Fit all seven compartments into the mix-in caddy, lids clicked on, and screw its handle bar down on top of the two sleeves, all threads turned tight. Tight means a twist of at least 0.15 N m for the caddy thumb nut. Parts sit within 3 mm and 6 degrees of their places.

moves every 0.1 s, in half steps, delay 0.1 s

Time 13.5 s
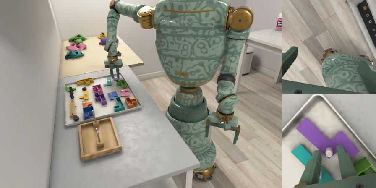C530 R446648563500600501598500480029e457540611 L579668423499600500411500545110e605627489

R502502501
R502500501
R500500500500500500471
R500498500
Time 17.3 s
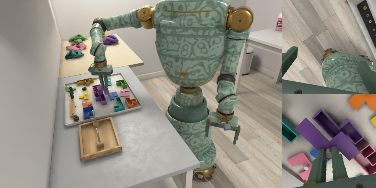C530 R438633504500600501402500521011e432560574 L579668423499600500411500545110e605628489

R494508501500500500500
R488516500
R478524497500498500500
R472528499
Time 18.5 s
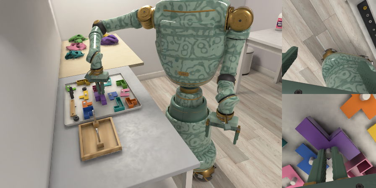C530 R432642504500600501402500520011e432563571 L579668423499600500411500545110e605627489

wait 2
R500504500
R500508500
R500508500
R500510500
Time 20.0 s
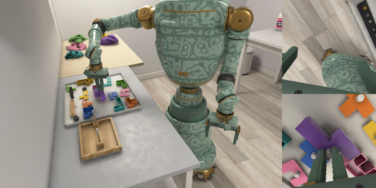C530 R432634503500600501402500520011e431561572 L579668423499600500411499545110e605628489

R504426472500520500500
R509440446500536500500
R512450424500550500500
R516460407501560498500
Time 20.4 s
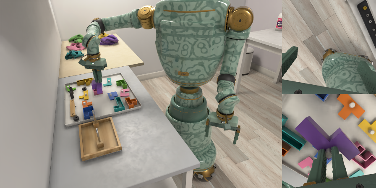C530 R433619495500600500408500538011e430560569 L579668423499600500411500545110e605627489

R517466398500566500500
R519470398500566500500
R519474398500568500500
R519480398500568500500e514502395
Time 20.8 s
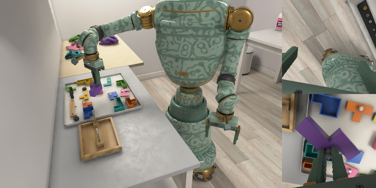C530 R437612474501600501436500577011e430566548 L579668423500600500411500545110e605627489

R518486397499568502500e519492398
R518490397499568502500e524486401
R518494399499566502500e531484406
R517498406499562502500e537484412
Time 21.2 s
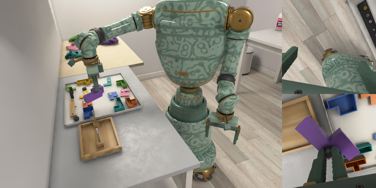C530 R441610452501600501482499598011e434565525 L579668423499600500411500545110e605628489

R514500416499556502500e539484423
R511504440497540501500e530490443
R505502463497524501500e519492467
R502502482497512501500e509498487
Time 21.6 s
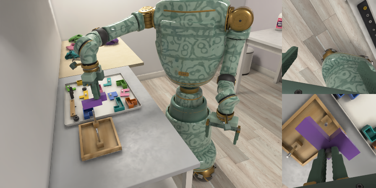C530 R444610436501600501517499599011e442562509 L579668423499600500411500545110e605627489

Re502496494
R500500500500500500500
hold
hold
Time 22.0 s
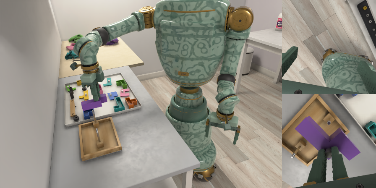C530 R444610435500600500521500598011e443561507 L579668423499600500411500545110e605628489

R501504503
R500512500
R498524499
R498534499502500501500
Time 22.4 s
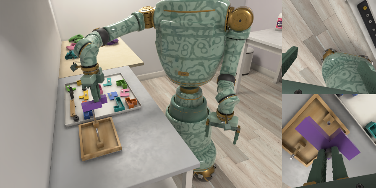C530 R443612435501600500521499598011e443562507 L579668423499600500411500545110e605628489

R500544500
R500550500
R500550500499500502500
R502550501
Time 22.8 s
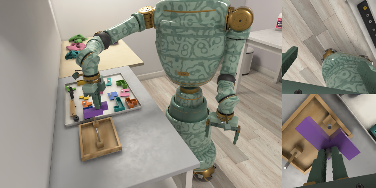C530 R443622435500600501521499598011e445566506 L579668423499600500411500545110e605628489

R502546501
R500538500
R499528502
R501516503
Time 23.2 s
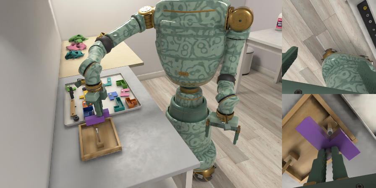C530 R443631434500600501521499598011e446572506 L579668423499600500411500545110e605628489

R502506501
R500500500
hold
hold
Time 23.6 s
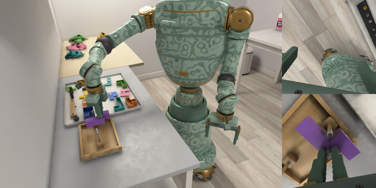C530 R443633435500600501520499598011e447573506 L579668423499600500411499545110e605628489

hold
hold
hold
R502496501
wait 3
R500500500
R500504500500502500500
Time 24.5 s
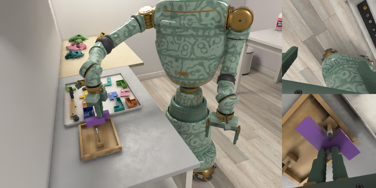C530 R443632435500600501521499598011e447573506 L579668423499600500411500545110e605628489

R500506500
R502506501
R502506501
R500508500
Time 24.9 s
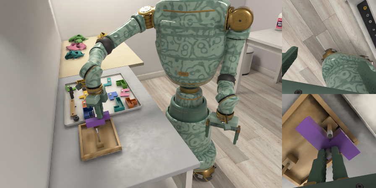C530 R443634435500600501521499598011e447573506 L579668423499600500411500545110e605628489

R500508500
R502508501
R502508501
R502508501
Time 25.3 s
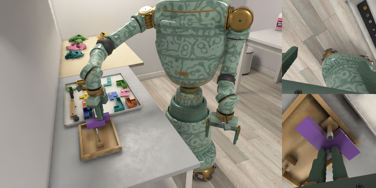C530 R443636434500600501521499598011e447574506 L579668423499600500411500545110e605628489

R500508500
R499508502
R499508502e499498502
R500508500
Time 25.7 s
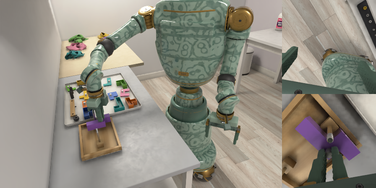C530 R443638435500600501521499598011e448575506 L579668423499600500411499545110e605628489

R500508500
R502510501
R502508501
R502506501
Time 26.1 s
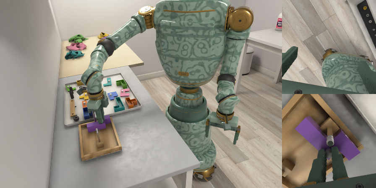C530 R443640435500600501521499598011e448576505 L579668423499600500411500545110e605628489

R500506500
R499506502
hold
hold
